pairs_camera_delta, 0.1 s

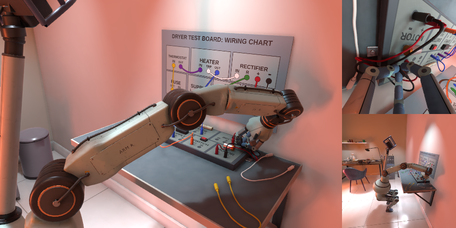R 280 112 970, -34 56 75, -40 -81 42, 6, tips 0 -8 143, 11 6 146, -11 6 146. Base. Camera 505, 1 -93 -36

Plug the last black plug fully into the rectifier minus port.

position x=+0 y=+0 z=-1 rotation rx=+2.7 ry=-0.1 rz=+0.4 grip=-6 thumb thumb_x=+0 thumb_y=+0 thumb_z=+0 index index_x=-12 index_y=-6 index_z=-6 middle middle_x=+12 middle_y=-6 middle_z=-6
